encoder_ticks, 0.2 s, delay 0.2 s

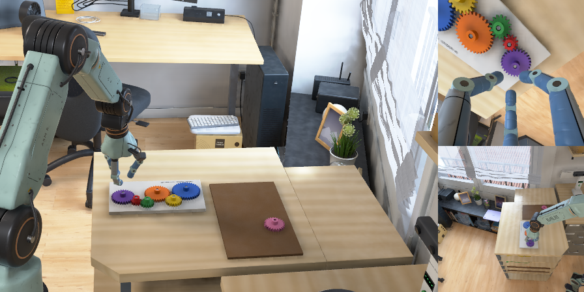R joints -6 31 103 -1 33 -125, 534 55 91, 15 1 -99, -66 75 -9, 28, tips 0 -22 147, 20 11 147, -19 11 146. Torso joints 321. Base. Camera -734 -706 1042, 81 31 -50, 38 -92 6
1979,2405,3221,2032,2424,630,28,0,-22,147,20,11,147,-19,11,146,321,0,0,2048

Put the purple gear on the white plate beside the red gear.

1980,2232,3367,2032,2253,631,28,0,-22,147,19,11,147,-19,10,147,321,0,0,2048
